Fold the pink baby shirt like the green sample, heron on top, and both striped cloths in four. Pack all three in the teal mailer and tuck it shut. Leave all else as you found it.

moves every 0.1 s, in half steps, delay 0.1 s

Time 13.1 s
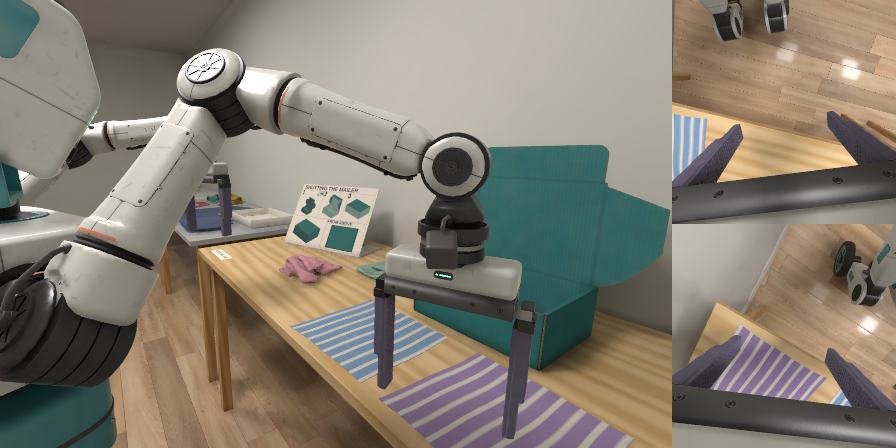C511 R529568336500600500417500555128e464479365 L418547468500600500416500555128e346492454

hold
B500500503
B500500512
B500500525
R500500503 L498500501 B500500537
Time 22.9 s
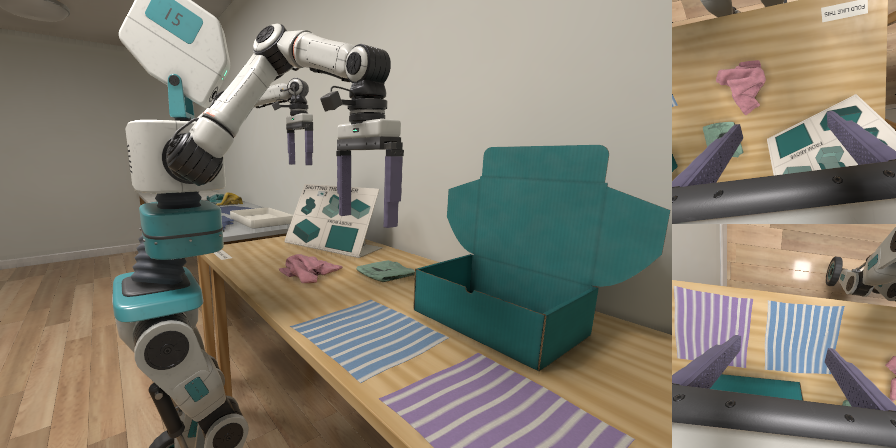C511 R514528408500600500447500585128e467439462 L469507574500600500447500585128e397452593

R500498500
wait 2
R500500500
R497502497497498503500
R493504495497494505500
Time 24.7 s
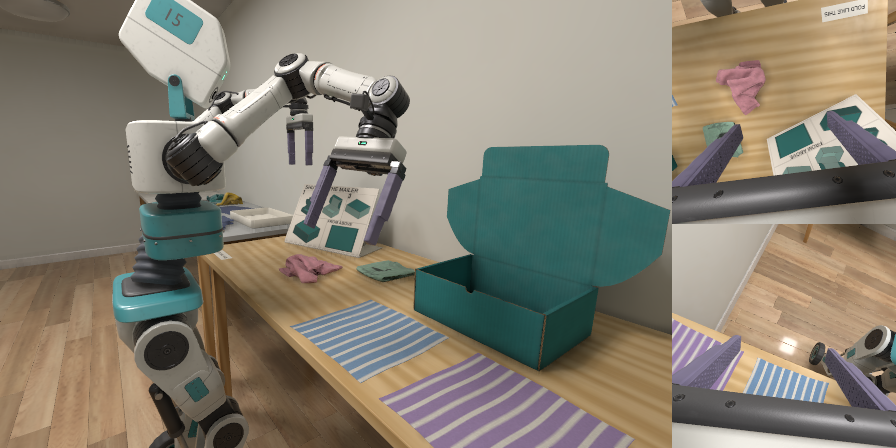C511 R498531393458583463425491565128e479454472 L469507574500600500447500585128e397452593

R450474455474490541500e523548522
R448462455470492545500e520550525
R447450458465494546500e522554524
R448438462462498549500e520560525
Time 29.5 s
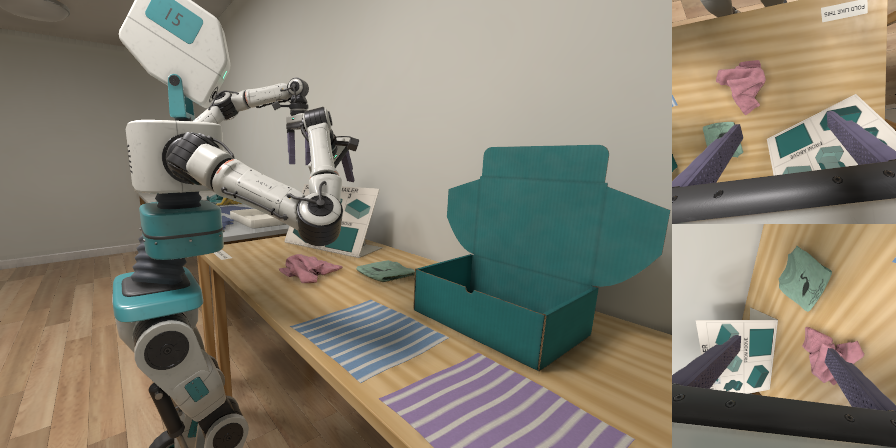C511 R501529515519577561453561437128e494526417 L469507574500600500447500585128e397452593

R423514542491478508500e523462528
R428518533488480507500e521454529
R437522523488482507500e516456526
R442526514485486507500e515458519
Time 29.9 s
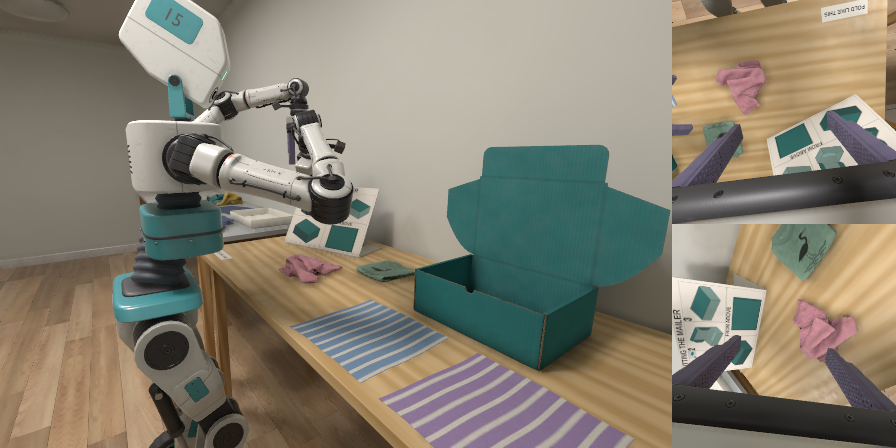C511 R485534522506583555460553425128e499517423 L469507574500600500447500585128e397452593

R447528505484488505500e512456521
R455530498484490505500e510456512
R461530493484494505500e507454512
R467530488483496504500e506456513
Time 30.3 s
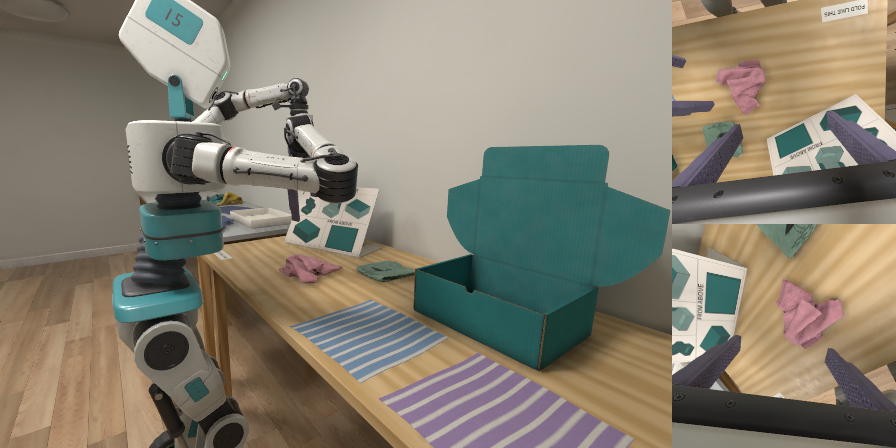C511 R475541523499590544464541416128e501507427 L469507574500600500447500585128e397452593

R473530486481496502500e506458513
R479530481483498501500e503460510
R485528479483502501500e500460510
R488526476484502503500e498458507
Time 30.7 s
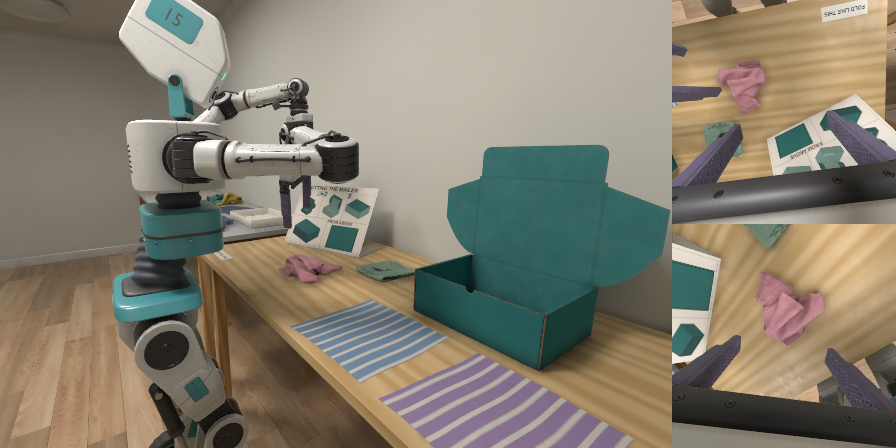C511 R470547519498595531464529411128e502497430 L469506574500600500447500585128e397452593

R491524476484504503500e498460504
R495522475484504500500e498464507
R498522476484506500500e498468507
R501520473486506501500e495470504
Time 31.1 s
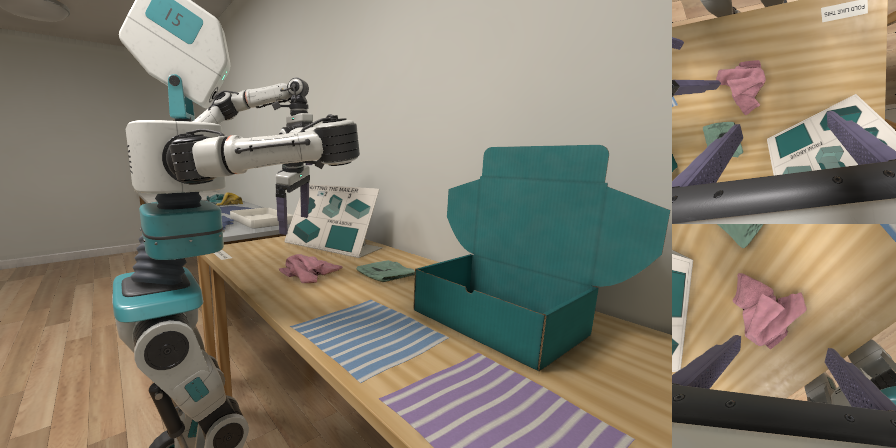C511 R469553513497598520460517410128e501489431 L469507574500600500447500585128e397452593

R504518473487506500500e494468502
R504516476489508499500e494468502
R504514476489508499500e494472502
R507512477489506499500e496476501
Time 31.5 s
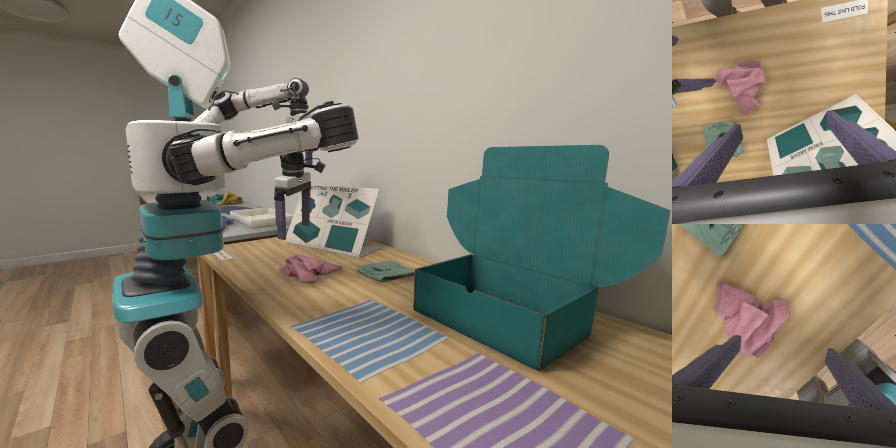C511 R469557508498599511455509411128e500483431 L469507574500600500447500585128e397452593

R506510479492506499500e494478502
R506508482492508499500e496480501
R506506482492506499500e496482498
R506506482494506499500e493484501
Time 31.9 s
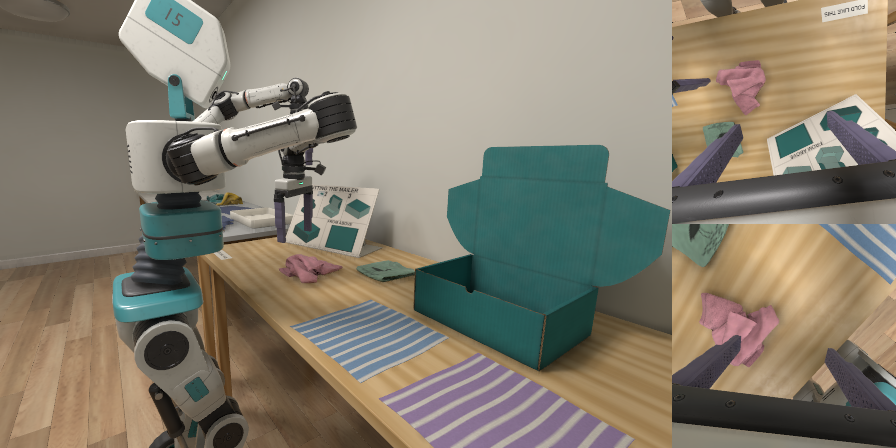C511 R471558503499600504451503413128e499478432 L469507574500600500447500585128e397452593

R506506485494506499500e496486498
R504504489494504499500e497488503
R504502492497504500500e496490501
R502502493
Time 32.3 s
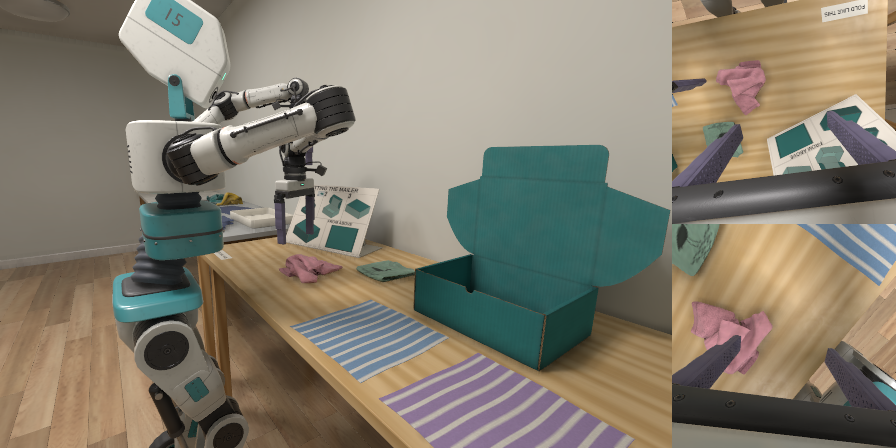C511 R472559500500600501448500415128e498476431 L469507574500600500447500585128e397452593

R502502496499502498500
hold
hold
hold
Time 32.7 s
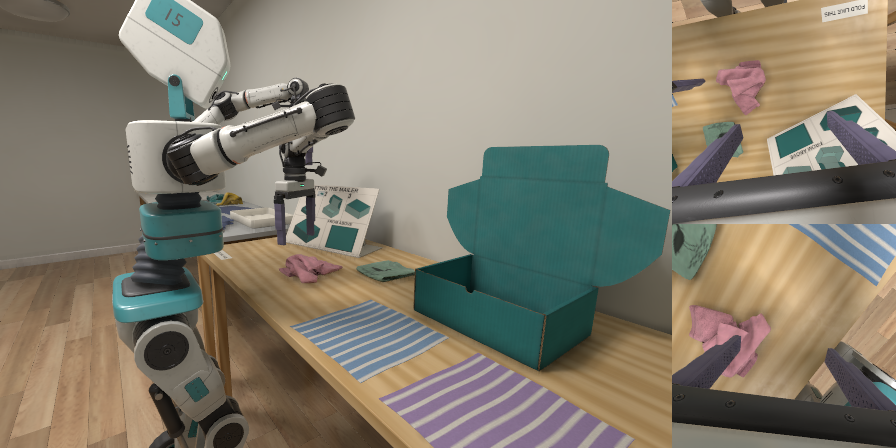C511 R472560500500600500447500415128e498475431 L469507574500600500447500585128e397452593

R498500501500496500497 L502504499500496500500
R497502505500494500489 L504508499500490500496
R493504514500488500500 L509514498500480500500
R490506519500484500481 L512518496500472500493
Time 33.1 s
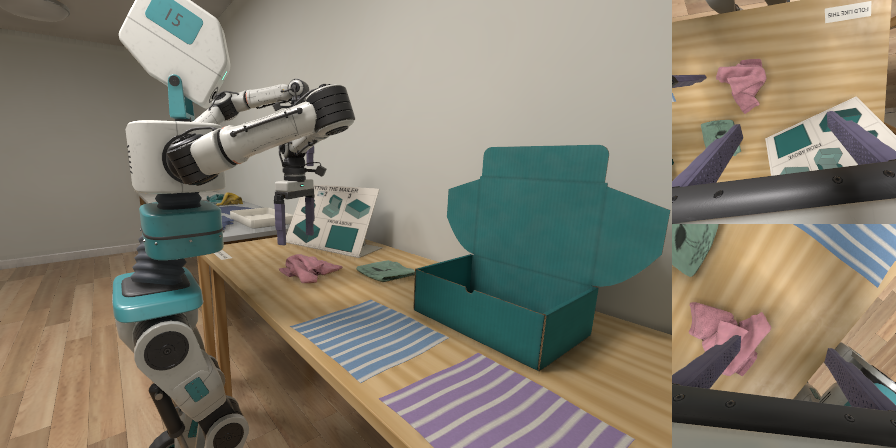C511 R471560501500600500451500413117e498476433 L470508574500600500440500580128e398453592

R487506519500482500500 L513520494500468500500
R487508519500482500492 L513520494500468500496
R488508517500482500500 L513520494500470500500
R488508517500482500493 L515522496500470500496
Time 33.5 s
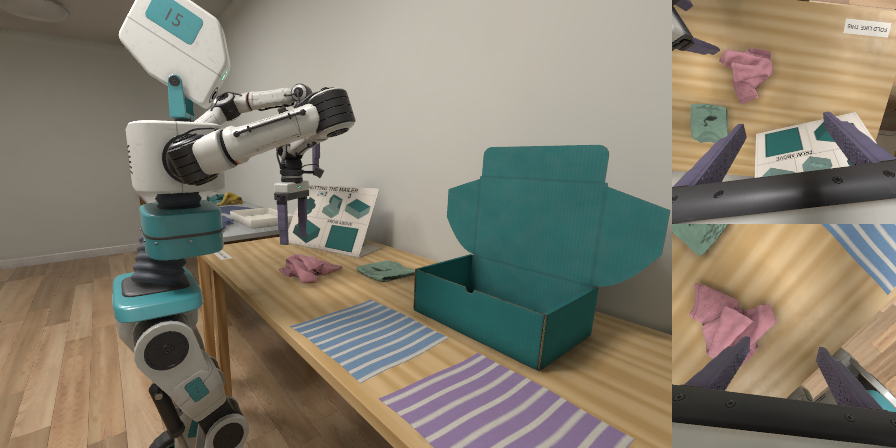C511 R468562506500600500464500407101e499476439 L473513573500600500423500564118e400453591

R491508518501484502500 L513520494500468500500
R491508518501484502493 L513520494500468500497
R490510516500484500500 L515518493499470498500e510496490
R490510516500484500493 L513518494499470498496
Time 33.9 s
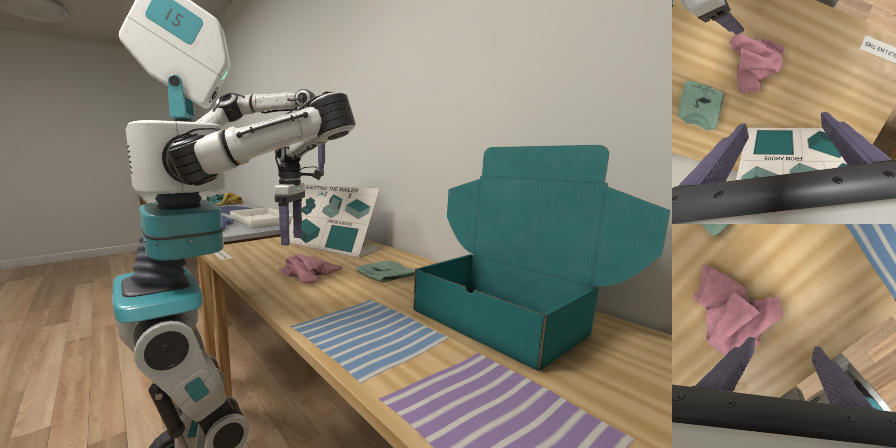C511 R466564509500600500476500403087e499477444 L476517571500600500410500543111e403454589

R490510516500484500500 L513518494502468499500
R490510516500484500494 L515518493500468500496
R490510516500484500500 L515518493500470500500
R491510515500484500495 L513518494500470500496
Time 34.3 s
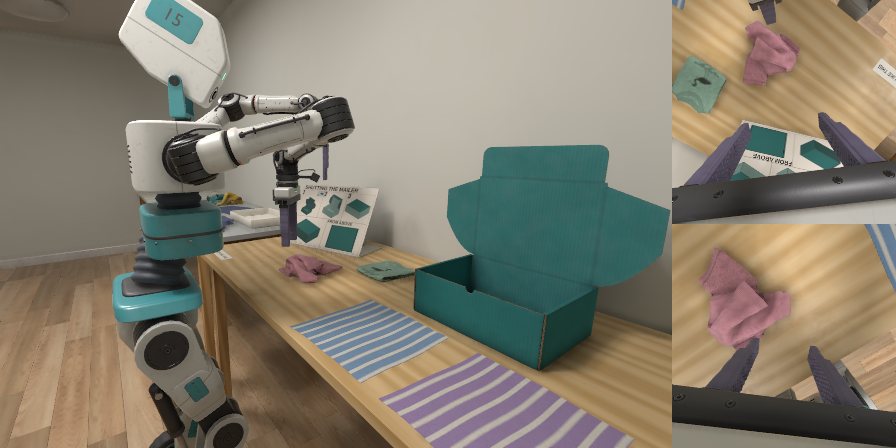C511 R464566513500600499488499401074e499479450 L479521570500600500402500520103e406454587

R491510515500484500500 L513516494500468500500
R490510513501486502495 L512516493500468500497
R492512512501486502500e497500515 L512518493500470500500
R493512514500486500495e497500518 L514516491500470500496
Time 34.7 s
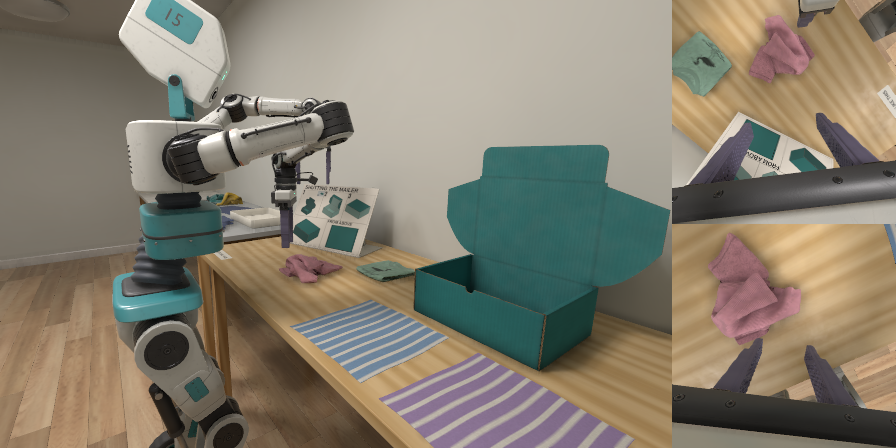C511 R462569516499600500500500400064e499480454 L482525568500600500400500496096e409455585

R493512514500486500500 L514516491500470500500
R493512511500486500496 L515516493500468497495
R493512511502486499500 L515514493500468497500
R493512511502486499497 L512514493500470500497e512498483
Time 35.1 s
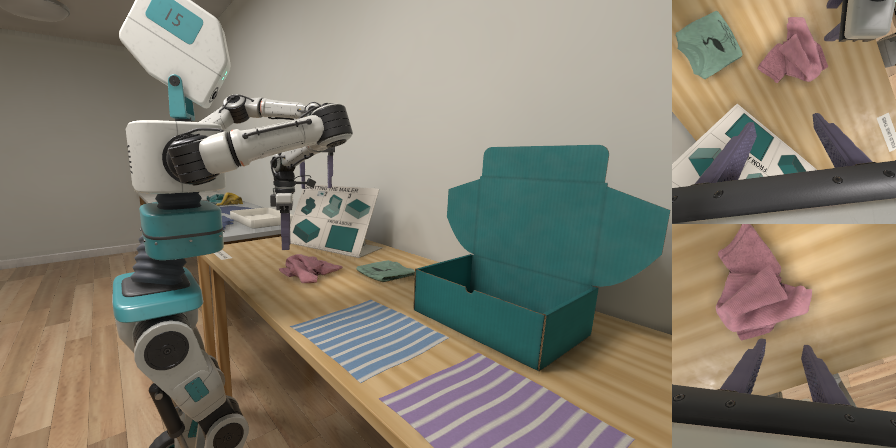C511 R461571519500600500511500401055e498481458 L485528566500600500404500471087e411456582

R493512511500486500500 L512514493500470500500
R495514509500488500500 L514512491500468500495
R495514509500488500500 L514512491500468500500
R494512508500488500495 L514514491500470500496
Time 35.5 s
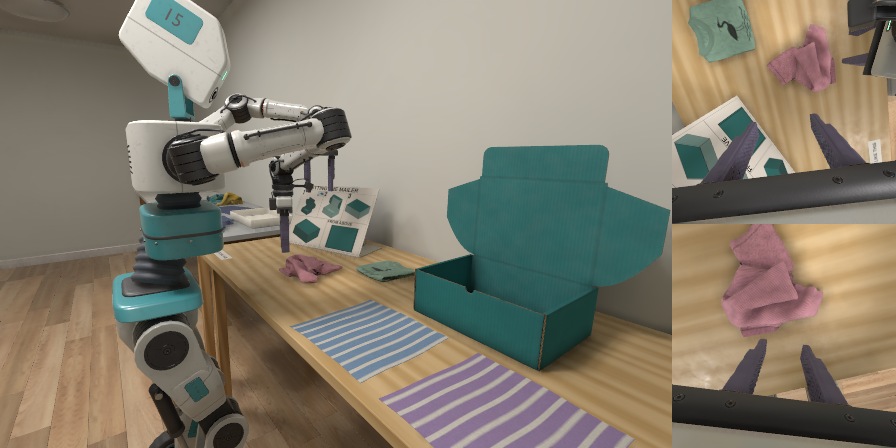C511 R459574521500600500521500402052e498483461 L488531564500600500414500449079e414456579

R496512508500488500500 L514514491500470500500
R496514508500488500500 L512514493500470500496e513516500
R494516508501488502500 L514512491500468500500
R494516508501488502495 L514512491500468500495
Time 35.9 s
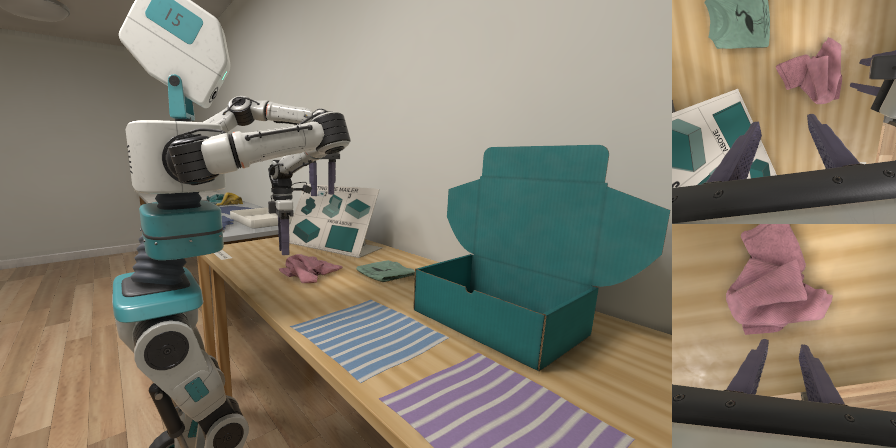C511 R458577523499600500530500405047e497485463 L491534563500600500429500430071e418459577

R496516508500488500500 L512510490500470500500
R498516507500490500500 L512510490502470499496
R495516507500490500500 L514512491500468497500
R495518507500488500497 L512512490499468498495e512514498
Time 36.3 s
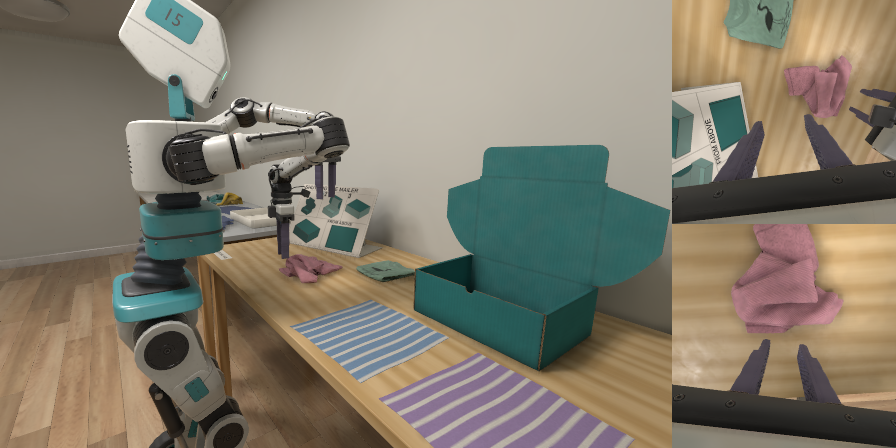C511 R457581524499600500538500408042e497488466 L493537560500600500448500415062e420460574

R497518505502490499500 L512510490500470500500e514520499
R498518507502490499500 L514510491500470500495e515514490
R497518505500490500500 L514510489500468500500
R497518505500490500500 L514510489500468500495
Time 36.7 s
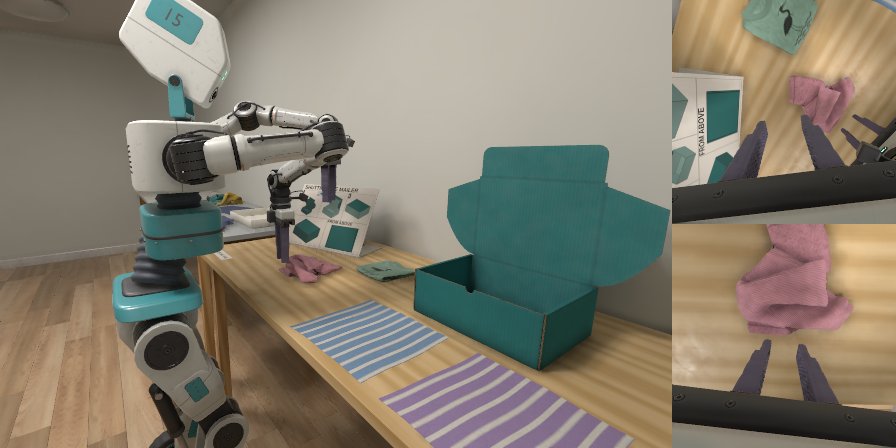C511 R457585526500600500546500411039e497490468 L496539558500600500470500405052e423463572

R497520505500490500500 L514508489500470500500
R497520505500492500497 L512508490500470500495
R498520504500492500500 L512510490500468500500
R498518504500492500500 L512508490500470500500e511516494
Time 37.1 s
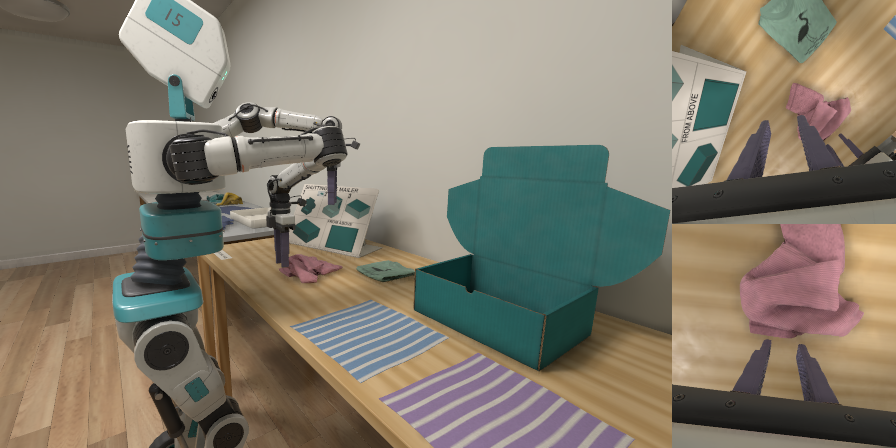C511 R456589527500600499552500414039e496493470 L499541556500600500494500400042e426466569

R498514501500494500500 L509506492500478500500e507514499
R498510501500496500500 L506504495499488498500
L502502496500494500500
hold
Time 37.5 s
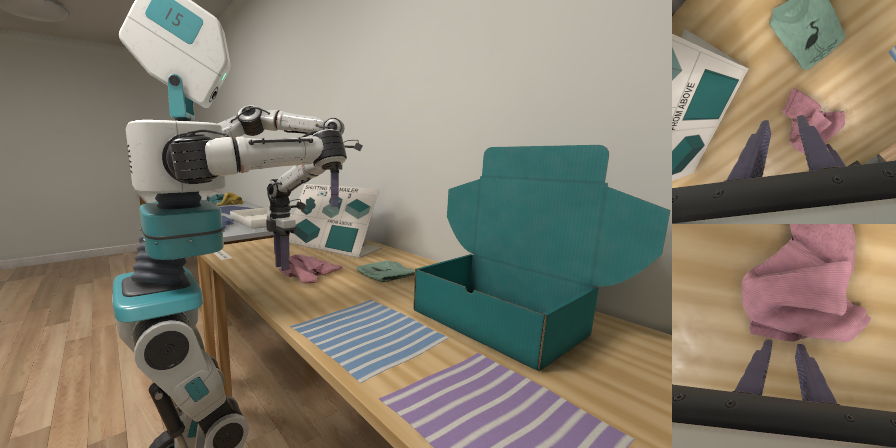C511 R456592527500600499555500416036e496494471 L501542554500600500506500400042e427468568

hold
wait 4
R501502502
R503504503
R503508503
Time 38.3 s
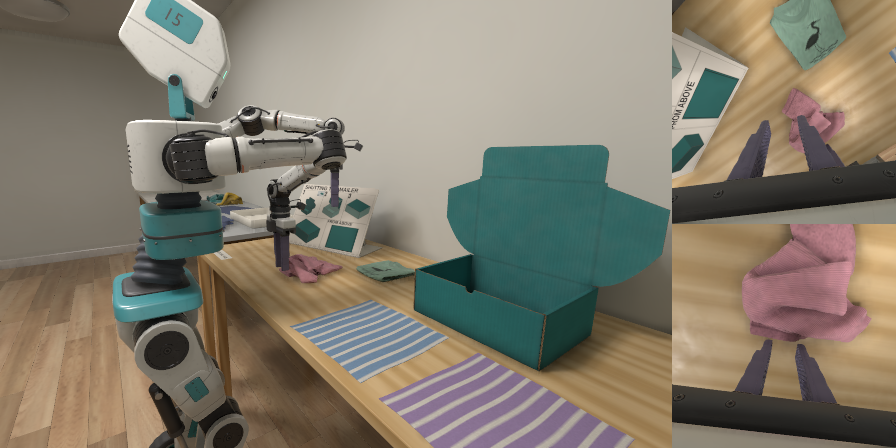C511 R456592527500600499555500416036e496495471 L501542554500600500506500400042e427468568

R504508505
R504508505
R505508503
R505508503
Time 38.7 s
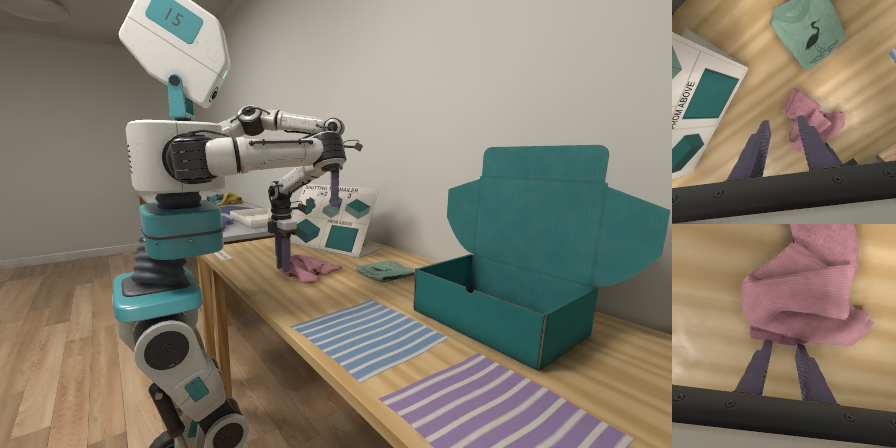C511 R457594528500600499555500416036e496496472 L501542554500600500506500400042e427468568

R505508503
R504510505
R504510505
R505508503
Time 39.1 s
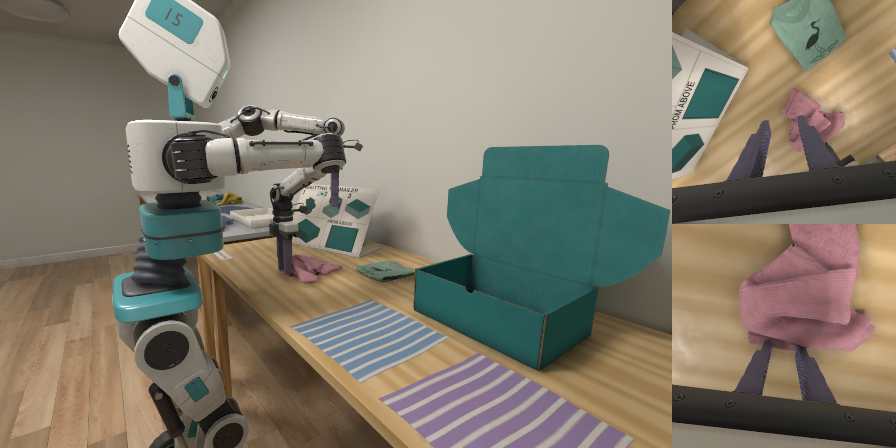C511 R458596529500600499554500416036e495497472 L501542554500600500506500400042e427468568

R504508502
R501508502
R500510500
R500510500
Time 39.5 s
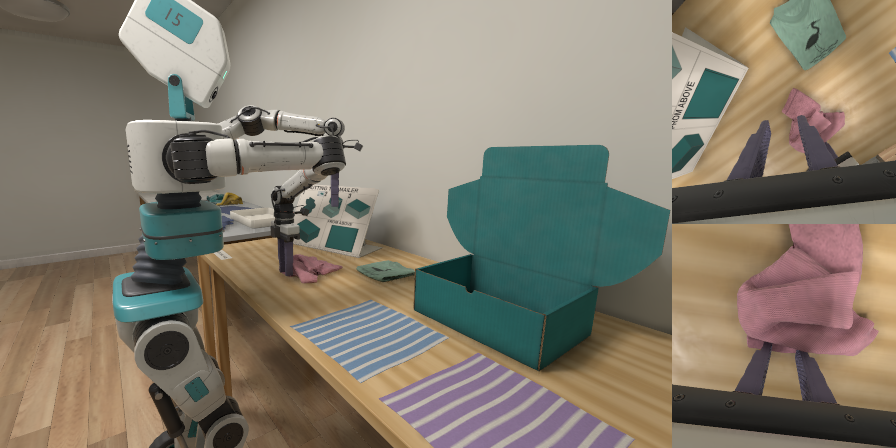C511 R459598530500600499555500416036e495499472 L501542554500600500506500400042e427468568

R500510500
R500500500
hold
hold
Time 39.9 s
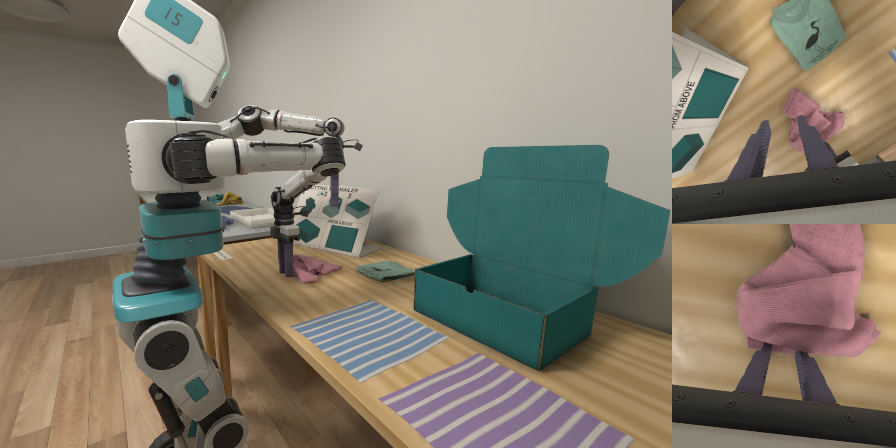C511 R459598530500600500555500416036e495499472 L501542554500600500506500400042e427468568

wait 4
R500504500
hold
hold
R500504500500500500494
R500506500
hold
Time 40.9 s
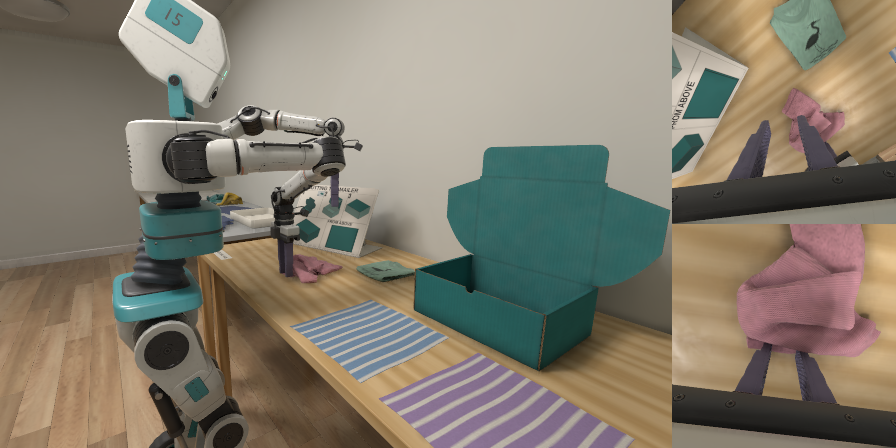C511 R459598530500600500555500416036e495499472 L501542554500600500506500400042e427468568

hold
R500504497500500500495
R500506497
hold
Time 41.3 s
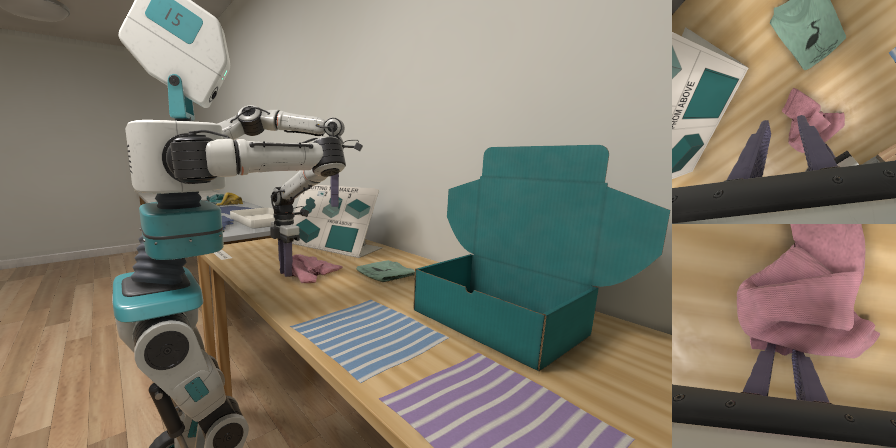C511 R459598530500600500555500416025e495499472 L501542554500600500506500400042e427468568

hold
R500506497498500501496
hold
hold
hold
